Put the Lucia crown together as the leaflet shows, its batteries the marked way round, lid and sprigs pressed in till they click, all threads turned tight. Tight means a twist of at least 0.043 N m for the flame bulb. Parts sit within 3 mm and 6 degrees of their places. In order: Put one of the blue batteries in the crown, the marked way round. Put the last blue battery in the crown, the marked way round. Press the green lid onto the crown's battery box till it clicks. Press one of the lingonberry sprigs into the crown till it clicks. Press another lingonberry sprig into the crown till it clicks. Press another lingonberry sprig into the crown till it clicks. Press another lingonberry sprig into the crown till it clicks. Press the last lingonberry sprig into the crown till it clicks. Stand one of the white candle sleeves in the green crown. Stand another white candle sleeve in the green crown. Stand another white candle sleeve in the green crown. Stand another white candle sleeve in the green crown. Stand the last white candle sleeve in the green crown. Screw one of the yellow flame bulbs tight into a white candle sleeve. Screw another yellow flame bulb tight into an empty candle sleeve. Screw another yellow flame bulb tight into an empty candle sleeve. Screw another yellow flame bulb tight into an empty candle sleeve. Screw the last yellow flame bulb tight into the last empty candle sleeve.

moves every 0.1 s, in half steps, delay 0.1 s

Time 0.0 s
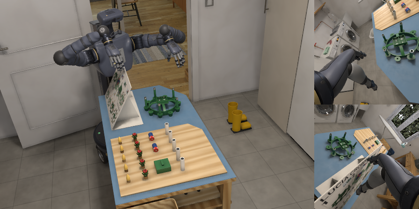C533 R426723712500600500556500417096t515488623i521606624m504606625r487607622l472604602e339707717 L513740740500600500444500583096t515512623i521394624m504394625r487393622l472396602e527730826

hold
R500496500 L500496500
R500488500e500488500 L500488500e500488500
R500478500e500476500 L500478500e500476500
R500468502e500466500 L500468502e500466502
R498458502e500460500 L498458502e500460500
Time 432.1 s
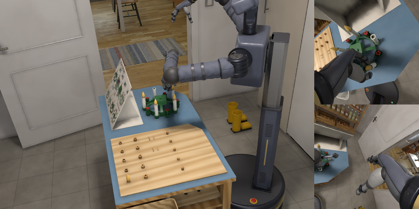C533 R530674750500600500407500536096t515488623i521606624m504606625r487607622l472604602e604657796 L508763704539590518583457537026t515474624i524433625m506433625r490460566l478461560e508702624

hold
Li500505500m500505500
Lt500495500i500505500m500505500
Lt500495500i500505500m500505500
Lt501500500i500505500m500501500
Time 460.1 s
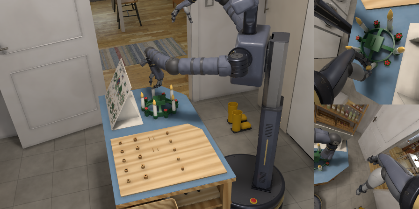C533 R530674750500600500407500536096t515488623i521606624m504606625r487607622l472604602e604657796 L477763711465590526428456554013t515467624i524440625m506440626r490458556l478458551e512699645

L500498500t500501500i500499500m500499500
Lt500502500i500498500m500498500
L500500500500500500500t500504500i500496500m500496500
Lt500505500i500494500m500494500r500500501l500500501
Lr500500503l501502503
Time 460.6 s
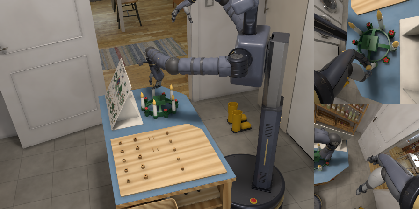C533 R530674750500600500407500536096t515488623i521606624m504606625r487607622l472604602e604657796 L477762711467590529433456560021t515471624i524435626m506435626r490458556l478458551e512699645

Lr500501504l501503504
Lr500502507l500501503
Li499500500r500500504l500500502
L500500502500492500500r500500504l500500502
L502500502500466500500r500500502
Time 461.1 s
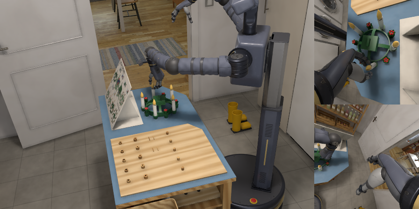C533 R530674750500600500407500536096t515488623i521606624m504606625r487607622l472604602e604657796 L477762711467590528431456558026t515474624i524432626m506432626r490459563l478460556e512699646

L503500503500438500500l500500502
L501500506500412500500r500500502
L502500508500396500500r500500502l500500502e503504505
L501500506500388500500e501500496
L499500506500388502500
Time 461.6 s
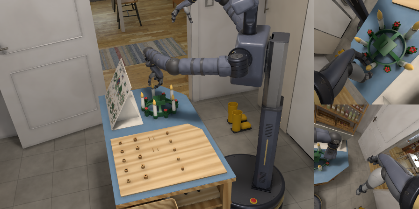C533 R530673750500600500407500536096t515488623i521606624m504606625r487607622l472604602e604657796 L477762711457590499410457499026t515474624i523433626m506432626r490459566l478460558e512701647

L497500505502388502500l501500501
L495498505502388500500e495500485
L495498505500388500500
L493500504500388500500
L492500502502388502500e491490475
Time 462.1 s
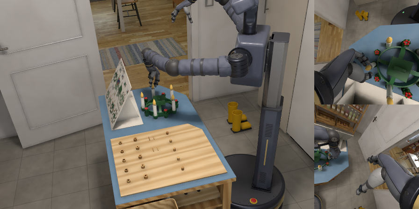C533 R530674750500600500407500536096t515488623i521606624m504606625r487607622l472604602e604657796 L477763711483590459466456417026t515474624i523433626m506432626r490459566l479461559e511701644

L494500499500388502500
L494498499500388500500
L493500497502388500500
L493500497502386500500e494486483
L495500495500386500500
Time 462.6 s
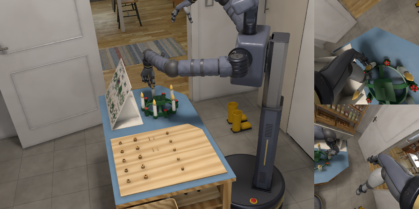C533 R530674750500600500407500536096t515488623i521606624m504606625r487607622l472604602e604657796 L477763711527590466556457429026t515474624i523433626m506432626r490459566l479461559e510698638

L495498495500388500500
L496500493500388500500
L498500492500388500500e498488502
L501500494500388500500e501488504
L503498493500388500500
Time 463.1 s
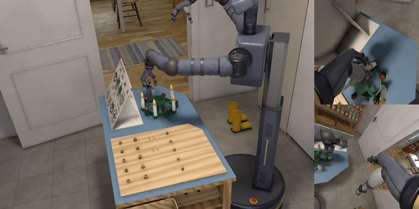C533 R530673750500600500407500536096t515488623i521606624m504606625r487607622l472604602e604657796 L476762711543590507589457513026t515474624i523433626m506432626r490459566l479461559e509696636

L503500493500396500500
L503500495500420500500
L502500498500450500500e501496512
L500500500500476498500
hold
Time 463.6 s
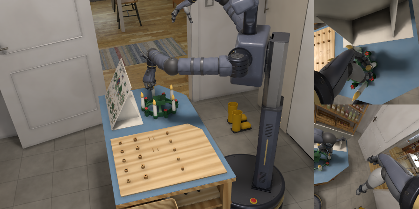C533 R530673750500600500407500536096t515488623i521606624m504606625r487607622l472604602e604657796 L476762711531590531565457563026t515474624i523433626m506432626r490459566l479461559e509696638

hold
hold
Lt500495500i500505500m500506500
hold
Lt500495500i500506500m500506500
Lt500496500i500506500m500501499
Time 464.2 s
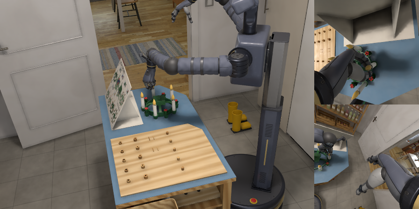C533 R530674750500600500407500536096t515488623i521606624m504606625r487607622l472604602e604657796 L476763711531590531564456563018t515470624i523436626m506437626r490459566l479461559e510696638

Lt500496500i500506500
Lt500498499i500502499m500503499
Lt500493498i499504498m500506499r500500498l500500499
L502500500t501491497i499504498r500500497l500500497
L500500500500506500500t501490497i499505498m500506498
L498500500500528500500r500500497
